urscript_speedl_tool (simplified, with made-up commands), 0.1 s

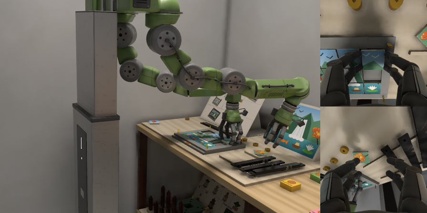R 488 485 1516, -36 93 8, -20 0 -98, 61, tips 19 -39 147, 18 38 147, -18 39 146, -18 -39 146. L 345 534 1665, 0 100 0, 43 0 -90, 51, tips 19 31 147, 18 -35 146, -18 -34 147, -18 33 147. Base. Camera 581, 1 22 97, 100 -3 0

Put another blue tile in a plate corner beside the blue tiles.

right: speedl(in_tool([0.000, 0.000, 0.000, 0.00, 0.00, 0.00]), a=5)
right: rq_move(131)
right: set_thumb([0.000, 0.000, 0.000])
right: set_index([0.000, 0.000, 0.000])
right: set_middle([0.000, 0.000, 0.000])
right: set_ring([0.000, 0.000, 0.000])
left: speedl(in_tool([0.000, 0.000, 0.000, 0.00, 0.00, 0.00]), a=5)
left: rq_move(149)
left: set_thumb([0.000, 0.000, 0.000])
left: set_index([0.000, 0.000, 0.000])
left: set_middle([0.000, 0.000, 0.000])
left: set_ring([0.000, 0.000, 0.000])
set_base([0.000, 0.000, 0.00])
